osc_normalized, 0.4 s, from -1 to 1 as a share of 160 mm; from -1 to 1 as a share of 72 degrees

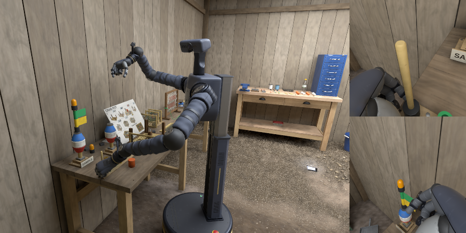R 539 -56 1295, 5 64 -77, 100 -8 0, 33, tips 15 14 124, 15 79 125, 7 44 74, -10 40 66, -21 39 60. L 618 214 790, 17 -47 -87, -94 -35 1, 15, tips 15 -25 124, 16 -68 125, 6 -44 74, -10 -40 66, -21 -40 59. Base. Camera 376 1264 1428, -14 -95 -29, -99 14 2

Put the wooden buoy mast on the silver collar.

[0.000, 0.000, 0.000, 0.000, 0.000, 0.000, 0.31, 0.000, 0.000, 0.000, 0.000, 0.000, 0.000, 0.000, 0.000, 0.000, 0.000, 0.000, 0.000, 0.000, 0.000, 0.000, 0.001, 0.000, 0.027, 0.000, 0.000, 0.000, 1.00, 0.003, -0.074, -0.017, 0.006, 0.072, -0.020, 0.000, -0.003, -0.011, 0.000, 0.002, -0.007, -0.002, 0.001, -0.007, 0.000, 0.000, 0.000]
